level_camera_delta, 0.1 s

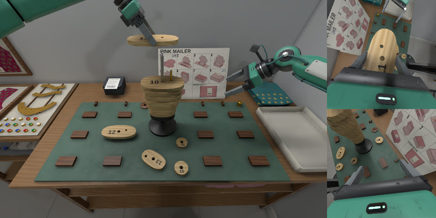R 287 369 527, -67 70 25, 34 -1 94, 110. L -40 178 551, 57 82 -1, 7 -7 -100, 83. Base. Head 0 44. Camera 1398, 0 70 72, 100 0 0

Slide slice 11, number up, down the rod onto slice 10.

R500500500 L507500487500500500490 B500500500 E501500
